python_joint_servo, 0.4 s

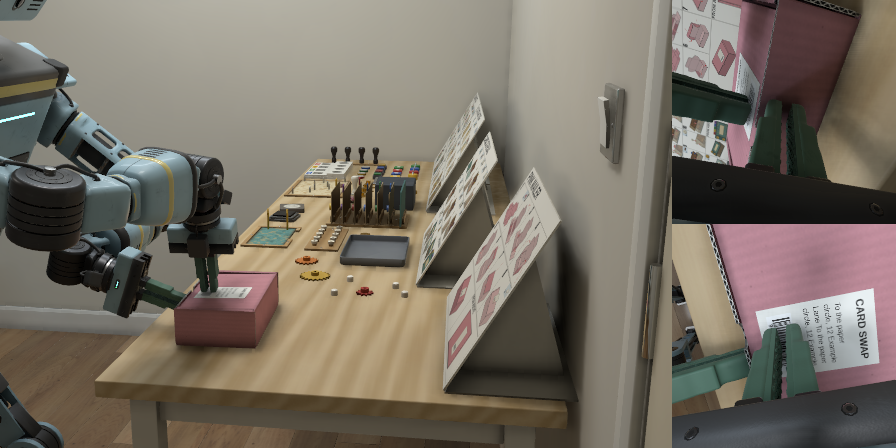R joints 101 17 -86 90 80 -77 -19, 499 12 77, 0 23 -97, 100 2 1, 6. L joints 78 12 -104 112 -21 -105 10, 449 -7 49, 94 0 -33, -33 -1 -94, 7. Torso joints 414. Base. Camera 904 -1339 533, -13 96 -24, 99 13 0
right.servo_j([1.767, 0.295, -1.493, 1.572, 1.393, -1.350, -0.331])
right.gripper.move(0.006)
left.servo_j([1.363, 0.204, -1.816, 1.958, -0.372, -1.826, 0.167])
left.gripper.move(0.007)
torso.move(0.414)
base.move(0.000, 0.000, 0.000)

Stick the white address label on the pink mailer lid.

right.servo_j([1.798, 0.318, -1.464, 1.605, 1.425, -1.390, -0.324])
right.gripper.move(0.046)
left.servo_j([1.349, 0.220, -1.824, 2.037, -0.386, -1.887, 0.147])
left.gripper.move(0.030)
